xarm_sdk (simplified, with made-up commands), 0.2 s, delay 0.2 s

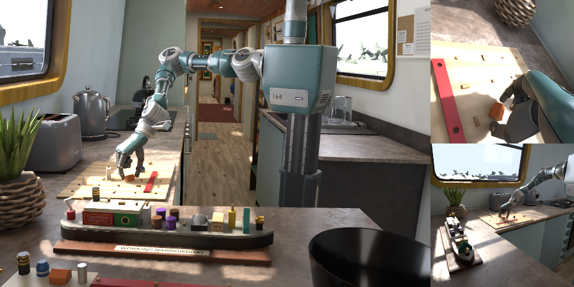R 418 -391 30, 4 0 -100, 98 -20 4, 22, tips 15 21 124, 15 73 125, 7 43 74, -10 40 66, -21 39 59. Base. Camera 1281 546 419, -80 -56 -21, -57 82 4
arm.set_servo_cartesian([418.0, -390.9, 29.8, 178.0, -0.3, 78.3])
arm.set_gripper_position(192)
arm.move_thumb(15.0, 21.1, 124.1)
arm.move_index(15.2, 72.5, 125.1)
arm.move_middle(6.7, 43.1, 74.4)
arm.move_ring(-10.1, 40.1, 66.1)
arm.move_little(-21.1, 38.9, 59.4)
base.move(0.0, 0.0, 0.0)

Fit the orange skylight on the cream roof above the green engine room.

arm.set_servo_cartesian([418.2, -391.0, 29.9, 178.0, -0.2, 78.3])
arm.set_gripper_position(53)
arm.move_thumb(15.1, 31.0, 123.6)
arm.move_index(15.2, 63.0, 124.7)
arm.move_middle(6.6, 43.2, 74.6)
arm.move_ring(-10.2, 40.4, 65.3)
arm.move_little(-21.6, 38.8, 59.5)
base.move(0.1, 0.1, 0.0)
